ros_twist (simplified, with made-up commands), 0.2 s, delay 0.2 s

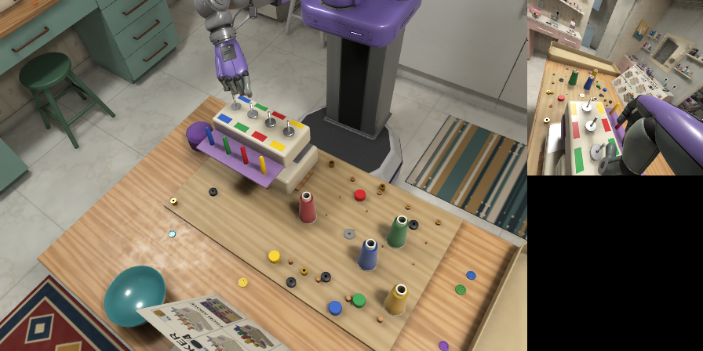R 638 52 289, -4 17 -98, 72 69 9, 18, tips 17 22 105, 17 74 105, 6 37 87, -9 31 78, -18 32 70. Base. Camera 1222 606 1037, -42 -40 -81, -56 82 -11

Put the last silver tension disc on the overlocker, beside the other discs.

twist: {linear: {x: -0.001, y: -0.009, z: 0.001}, angular: {x: 0.01, y: 0.00, z: 0.00}}
gripper: {position: 0.018}
thumb: {thumb_x: 0.000, thumb_y: 0.000, thumb_z: 0.000}
index: {index_x: 0.000, index_y: 0.000, index_z: 0.000}
middle: {middle_x: 0.000, middle_y: 0.000, middle_z: 0.000}
ring: {ring_x: 0.000, ring_y: 0.000, ring_z: 0.000}
little: {little_x: 0.000, little_y: 0.000, little_z: 0.000}
cmd_vel: {linear: {x: 0.023, y: 0.080}, angular: {z: 0.00}}
